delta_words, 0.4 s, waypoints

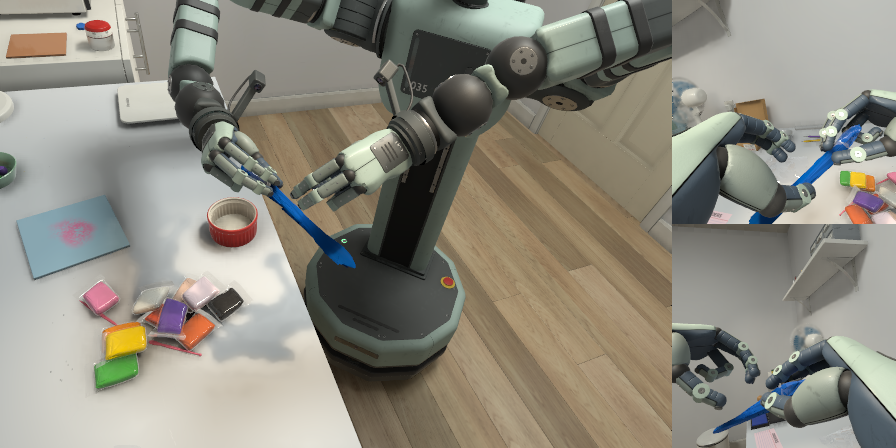R -39 352 417, 81 30 -50, -31 -51 -80, 5, tips 14 31 104, 19 46 104, 5 51 106, -8 36 48. L 10 345 400, -67 74 4, 41 32 85, 34, tips 13 -16 104, 20 -63 105, 5 -62 105, -8 -34 56. Camera 623, 8 70 71, 99 -11 0

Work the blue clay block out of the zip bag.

R right 0 close 5t499505499i500500500m500495498r500499501 L left 14 down 17 away 1 tipaway 0 close 10t500498501i500502500m500502500r500500500
